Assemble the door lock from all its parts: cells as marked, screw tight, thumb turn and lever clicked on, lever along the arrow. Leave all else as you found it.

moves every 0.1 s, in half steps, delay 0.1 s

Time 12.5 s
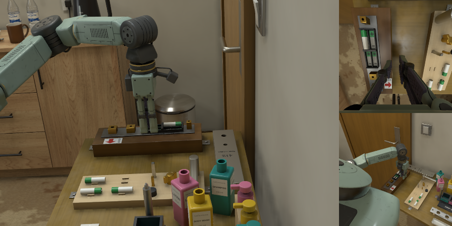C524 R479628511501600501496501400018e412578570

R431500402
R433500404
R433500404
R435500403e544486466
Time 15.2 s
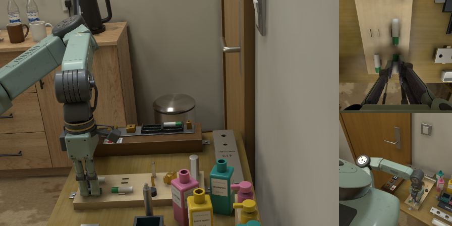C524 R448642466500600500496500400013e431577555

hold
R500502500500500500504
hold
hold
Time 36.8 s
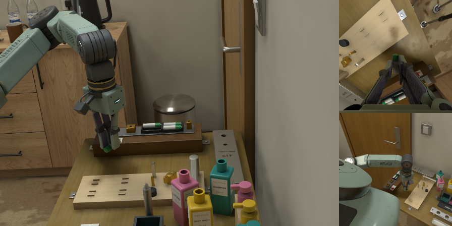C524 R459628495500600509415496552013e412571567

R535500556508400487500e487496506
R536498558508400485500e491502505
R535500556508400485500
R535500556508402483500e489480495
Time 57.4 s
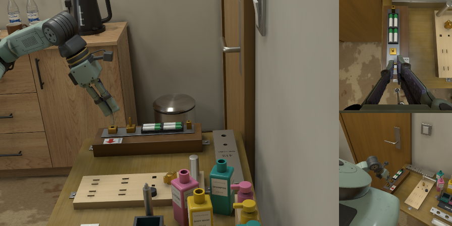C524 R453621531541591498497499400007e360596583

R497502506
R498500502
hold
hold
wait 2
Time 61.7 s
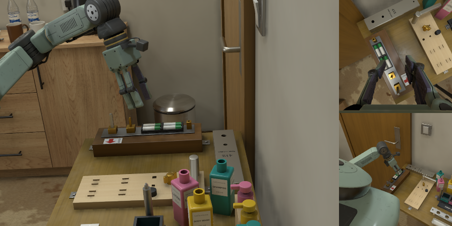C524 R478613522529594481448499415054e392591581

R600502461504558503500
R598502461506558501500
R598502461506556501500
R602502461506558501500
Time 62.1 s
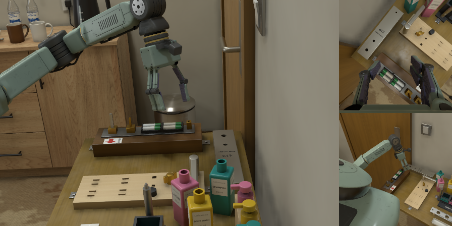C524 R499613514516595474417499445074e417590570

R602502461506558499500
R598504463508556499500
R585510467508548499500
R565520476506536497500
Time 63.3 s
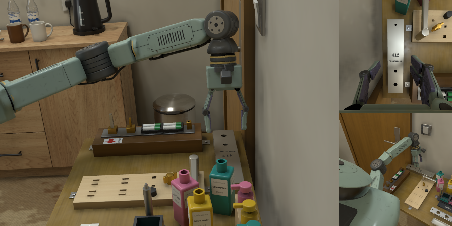C524 R530626501499597476400500503074e447592541

R500500500
hold
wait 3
R500510498
R499524496
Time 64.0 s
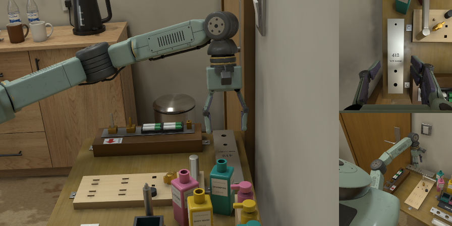C524 R530627501500597475400500503074e447592542

R499542494
R499552494
R499554494
R501552494
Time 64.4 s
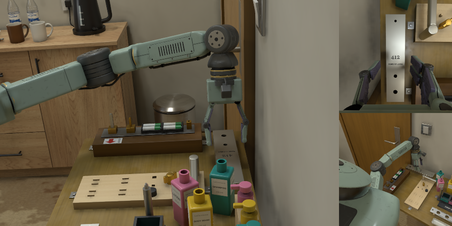C524 R529636500499597476400500503074e446596543

R501542494
R499534494
R499522496
R500516498500500500471
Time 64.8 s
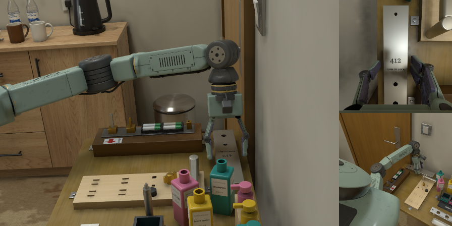C524 R529644499499597475400500502074e446601544

R500508500
R500504500
hold
hold
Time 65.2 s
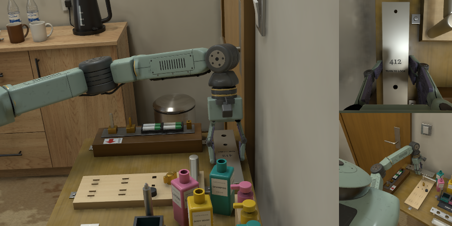C524 R529646499499597475400500502058e446603544

hold
hold
hold
hold
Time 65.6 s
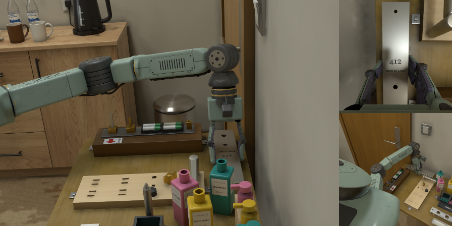C524 R529646499499597475400500502057e446603544

hold
R500488500
R500470500
R500444500
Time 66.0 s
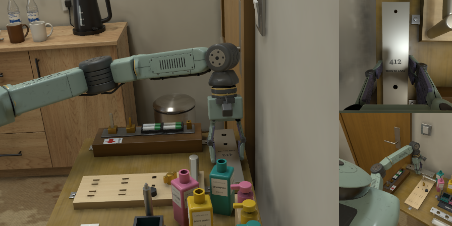C524 R530645499499597475400500502057e446602544

R500420500
R500404500
R500396500
R498402500
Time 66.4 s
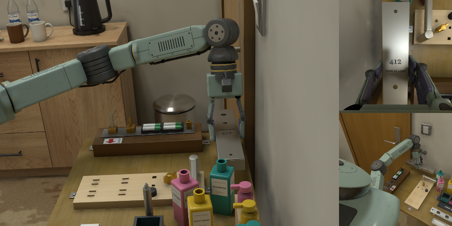C524 R530627499499597475400500502057e447594542

R496414502500496500500
R481432512500484500500
R465452523500470500500e469486542
R442470538500450500500
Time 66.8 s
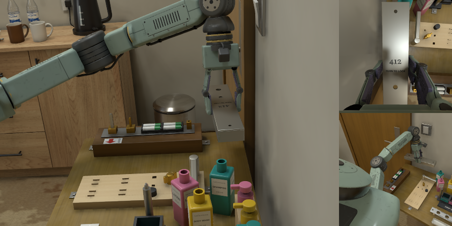C524 R527611500502597476400500494057e446584539

R425484548500436502500
R412494556500426502500
R408498556498424502500
R407500558498422502500
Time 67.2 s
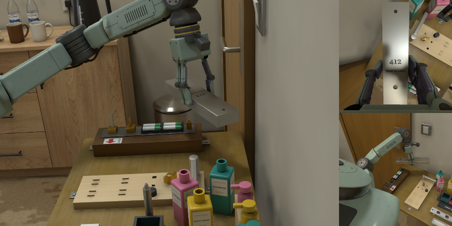C524 R511608511513597480414501449057e431584558

R407498558498420502500
R409498558498422500500
R410502556500424502500
R418504553500430502500e409490532
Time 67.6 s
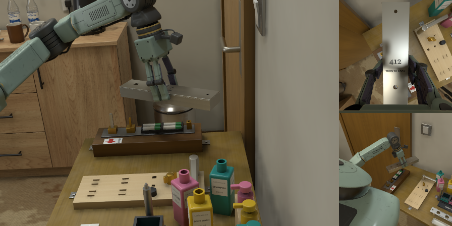C524 R492608523523597489456500410057e409581572

R429508545500440502500e424492522
R450520533498458502500
R470528520498474502500
R487534510500488500500
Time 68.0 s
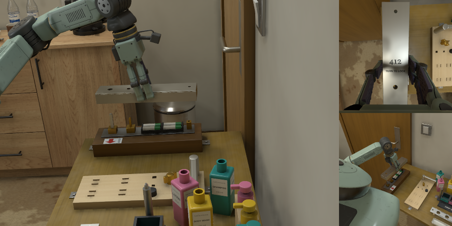C524 R479611531524597498493500400057e392580578

R496534502500496500500
R498526500
R500516500
hold
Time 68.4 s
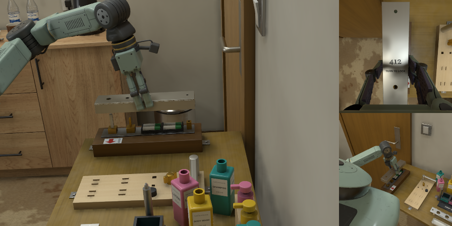C524 R478617532524597499497500400057e390582579

hold
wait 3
R500500500
hold
hold
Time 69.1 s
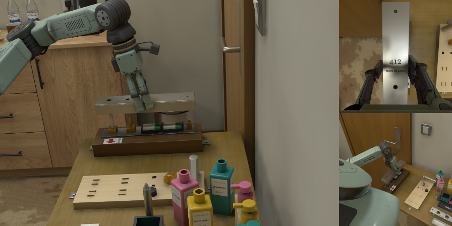C524 R478618532524597499497500400057e390583579

hold
R498508500
R498518500
R500532500
R500540500
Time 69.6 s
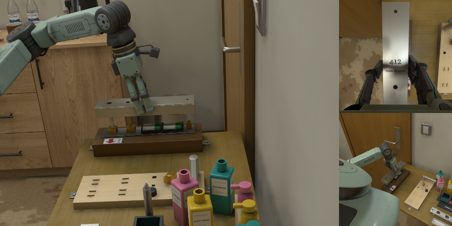C524 R478621532524597499497500400057e389584580

R498542498
R498536500
R498532500
R498532498
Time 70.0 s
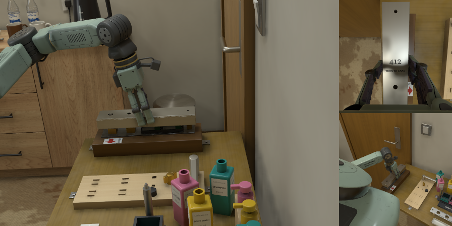C524 R477630532524597499497500400057e389588581

R498526498
R498522498
R500512502
R501502504
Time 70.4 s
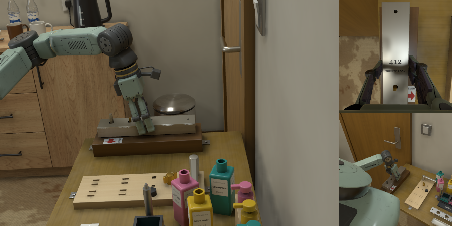C524 R477635532524597499497500400057e388591581

R502500504
R504498501
R504498498
hold
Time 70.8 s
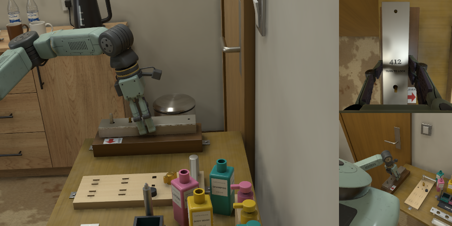C524 R478635532524597499497500400057e388591581

hold
R498500500
R498504500
R498506500
R500504500
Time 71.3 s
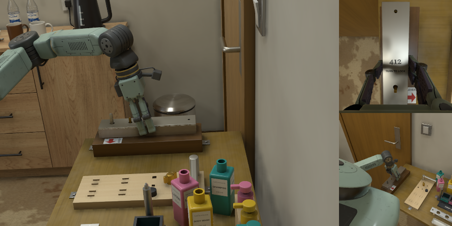C524 R478636532524597499497500400057e388591581

hold
hold
R500502500500500500517
R500500500
hold
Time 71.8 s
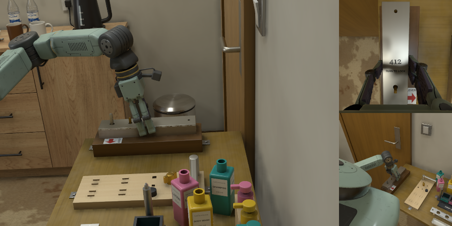C524 R478636532524597499497500400060e388592581

hold
hold
hold
R500486500
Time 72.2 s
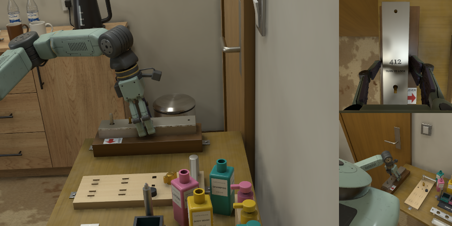C524 R478636532524597499497500400074e388591581

R500470500
R500448500
R499434496500498500500
R501436478500490502500
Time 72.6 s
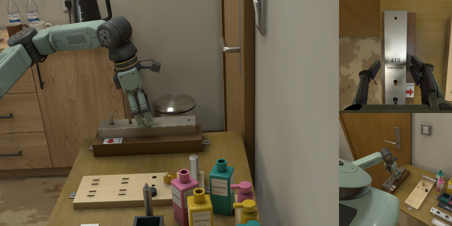C524 R478628532524597499497500400074e388588581

R504450453501482506460
R509470426499472508500
R510486406499462510500
R509496396499458510500
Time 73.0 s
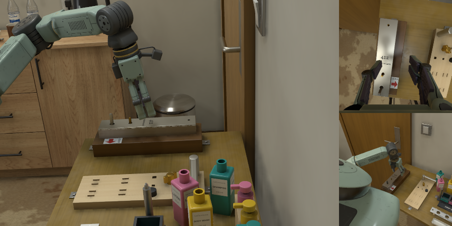C524 R479619520520598502513500401063e396578576

R508498392497458510500e586462447
R508500392495458509500e594496450
R509502394493458509500e590502446
R509502394493458509500e579486438
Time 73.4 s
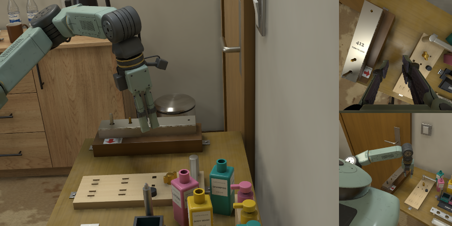C524 R480618497511599506543500410034e415570565

R509498394493458509500e578494434
R510500392493456509500e580512433
R511506398493460507500e566508435
R507512412493466505500e547500444
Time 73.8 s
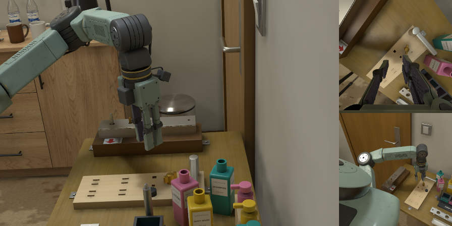C524 R482619474503600503569500427034e432570551

R505520429494472503500
R503536459496484502500
R502548484496494501500
R500550500
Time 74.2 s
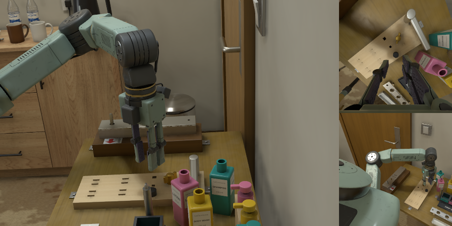C524 R483625462500600501580501440034e440571541

R500542502
R500528500500500500500
R500516500
hold
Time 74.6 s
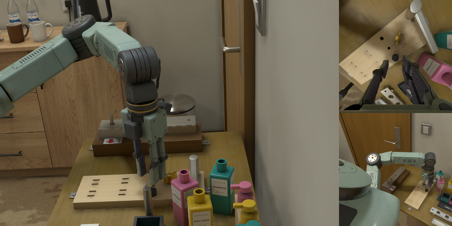C524 R483632462500600500580500440034e441575542

hold
R500500500
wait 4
R500514500
R500528500
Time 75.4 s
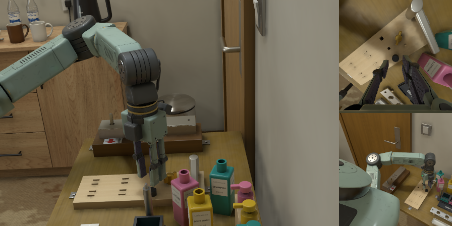C524 R483633462500600500580500440034e441575542

R500538500
R500540500
R500532500
R500520500500500500476
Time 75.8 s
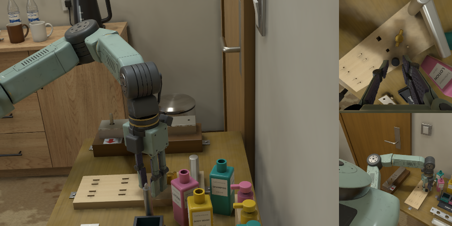C524 R483641462500600500580500440034e442578543

R500510500
hold
hold
R500500500
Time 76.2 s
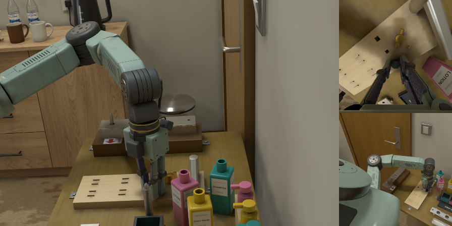C524 R483643462500600500580500440021e442579543

hold
hold
hold
hold
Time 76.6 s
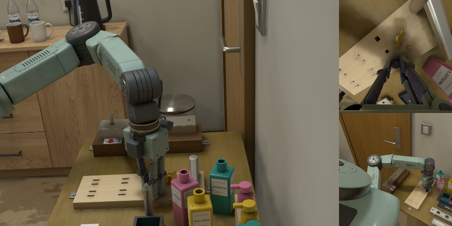C524 R483643462500600500580500440020e442579543

hold
R500486500
R500466500
R500440500
